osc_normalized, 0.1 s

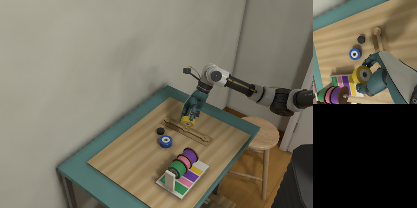R 509 -334 133, 9 89 -44, 42 -44 -79, 48, tips 15 15 125, 23 78 126, 6 78 125, -10 42 59, -22 40 54. Base. Camera 501 689 1021, 11 -78 -62, -99 -15 2

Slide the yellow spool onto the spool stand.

[-0.065, 0.077, -0.038, 0.159, 0.172, -0.132, 0.31, 0.000, 0.000, 0.000, 0.000, 0.000, 0.000, 0.000, 0.000, 0.000, 0.000, 0.000, 0.000, 0.002, 0.003, -0.007, 0.000, 0.000, 0.000]
